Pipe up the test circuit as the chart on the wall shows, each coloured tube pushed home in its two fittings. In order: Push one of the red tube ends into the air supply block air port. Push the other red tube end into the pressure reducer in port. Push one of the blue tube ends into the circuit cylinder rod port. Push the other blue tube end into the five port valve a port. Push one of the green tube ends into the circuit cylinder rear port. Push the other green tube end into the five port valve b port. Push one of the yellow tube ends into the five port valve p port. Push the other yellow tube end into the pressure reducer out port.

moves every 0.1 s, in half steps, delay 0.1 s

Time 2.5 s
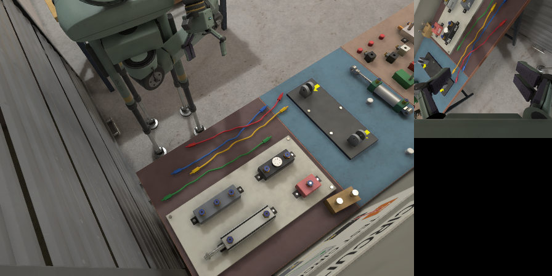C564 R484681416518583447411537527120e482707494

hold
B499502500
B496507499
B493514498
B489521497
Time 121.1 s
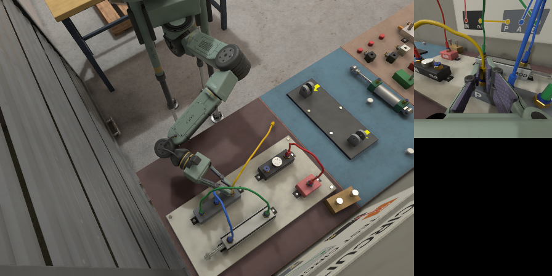C564 R497718311583513446445498416010e505679406

R502522498
R502514498506500505500
R500506498504500502500
R500500500
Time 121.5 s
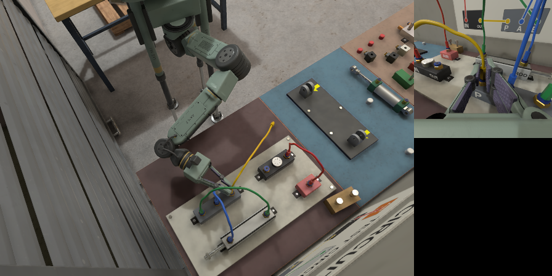C564 R497718311583514446446498416010e505679406

R500498500
R500496500502500500500
hold
hold
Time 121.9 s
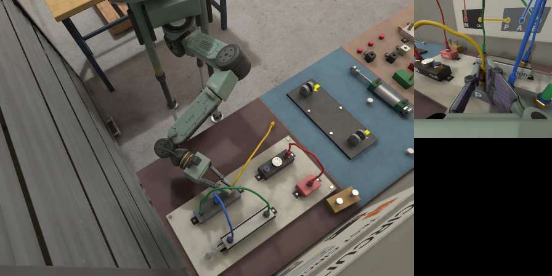C564 R497718311583515446445499416010e505679406

R500496500500500498516
hold
hold
hold
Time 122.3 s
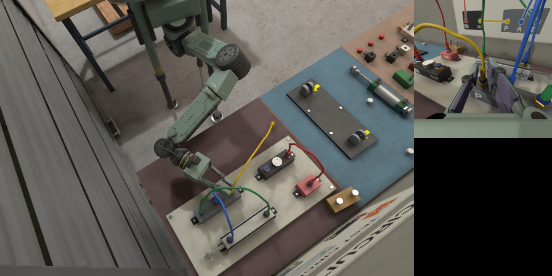C564 R497717311583514446445499416022e505678406

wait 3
R500500500
hold
hold
R483492510504504502500
R466484523510508503500
R450474537516512504500
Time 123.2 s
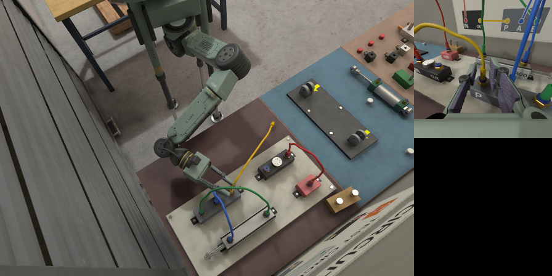C564 R495716313582516445444500417026e506676408

R449472547522516504500e515470530
R466476557528522505500e546490547
R500484564529522507500e572514563
R532494565531522507500e582518582
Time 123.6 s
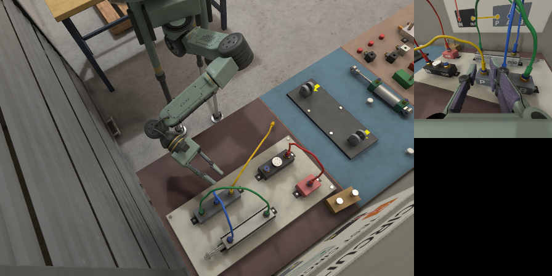C564 R487711323573529438433511427026e514674417

R550500565531524507500e587530595
R558504568529524507500e582530606
R562504568529524507500e569522615
R562504568531524507500
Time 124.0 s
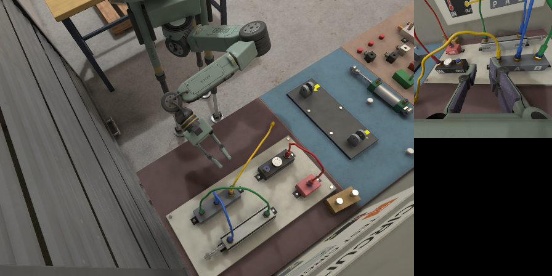C564 R497711337560546435421522443026e530679439

R560504568531524507500
R558504566531524507500
R558504568531524507500
R559504570531524507500
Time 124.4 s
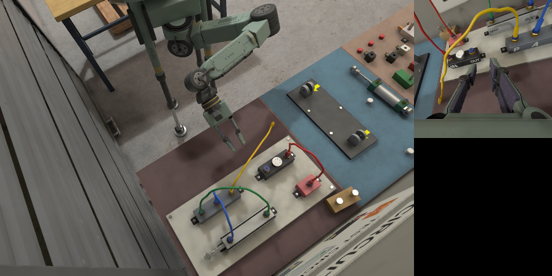C564 R509712352546563438411529464026e538682462

R559504570531524507500
R560506566530524505500
R560508566532524505500
R560514562531522507500
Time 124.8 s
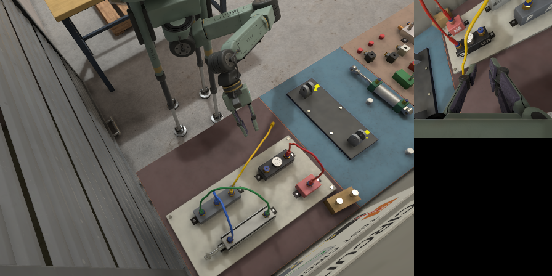C564 R520712365534576445406530484026e540686476

R559520556531524507500
R556528546530522505500e499510528
R552532539528520505500e498504518
R543530528522516504500e499504510
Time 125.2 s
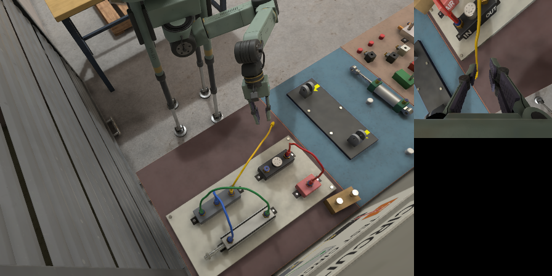C564 R533717377520589460404526509026e540690486

R532526519516512504500
R517516510510506501500
hold
hold
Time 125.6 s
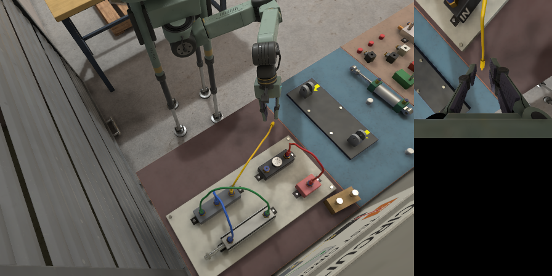C564 R539722381515593468404522519026e540691486

hold
R500506498496500496500
R500512496491500491500
R501522494487500489500
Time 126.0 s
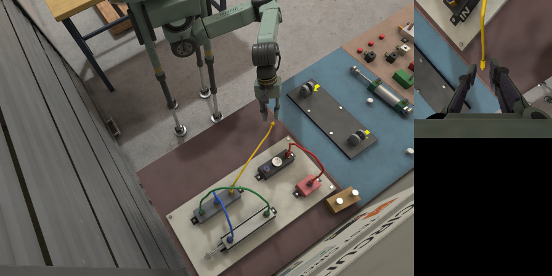C564 R539723381517593466405525518026e540692488

R501528490487500487500
R503530488491500489500
R503528486495500493500
R505524486
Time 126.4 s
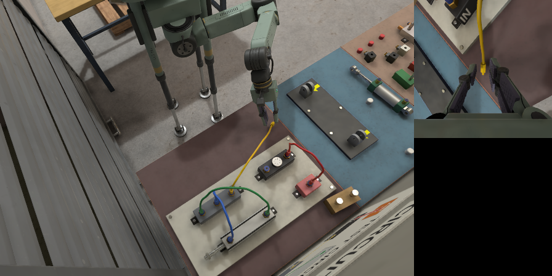C564 R539728379525588460407534516026e540695490

R503520486
R503512490
hold
hold
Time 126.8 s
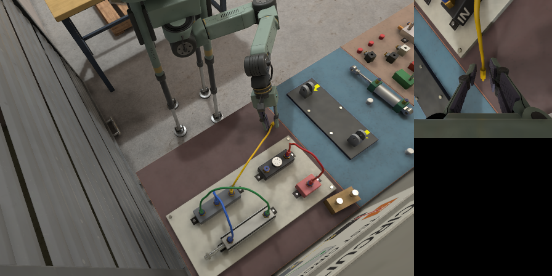C564 R540732376525588459407534516026e541697488

hold
R500500502500500500473
hold
hold
hold
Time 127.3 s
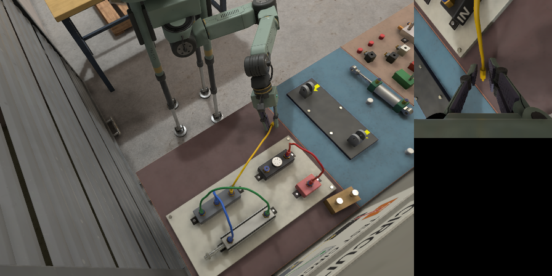C564 R540732377525588459407534515019e541697489

hold
hold
hold
hold
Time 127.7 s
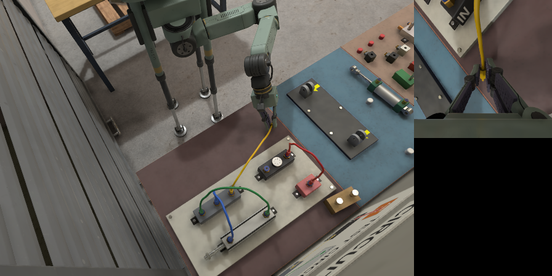C564 R540732377525588459407534516011e541697489

hold
hold
hold
hold
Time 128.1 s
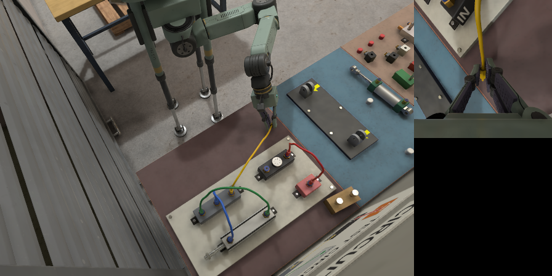C564 R540732377525588459407534516010e541697489

R498484496494496501500
R495468489486492503500
R492452483480488504500
R490446475476486504500
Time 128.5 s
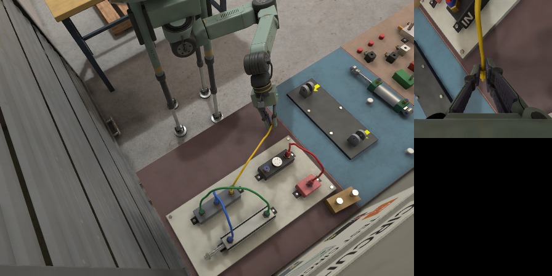C564 R539727375526585454406534510010e541697489

R487442467470484503500
R482448460467482505500
R479454452465480505500
R477464448467480505500
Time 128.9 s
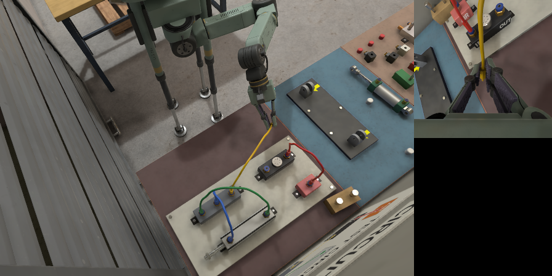C564 R536716368530575440405531491010e541696487

R473472443467482505500
R472478439467482505500
R470482437467482505500
R470484437465480505500
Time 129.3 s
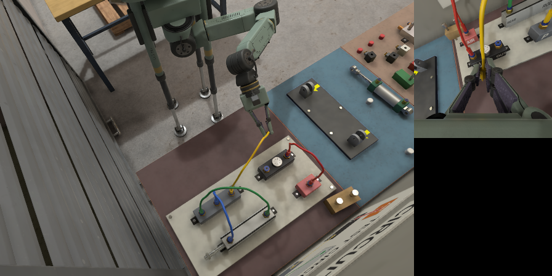C564 R532710357536562430407524473010e542697480

R474486435465480505500
R482488436467482505500
R496494435469482505500
R508502440472484503500
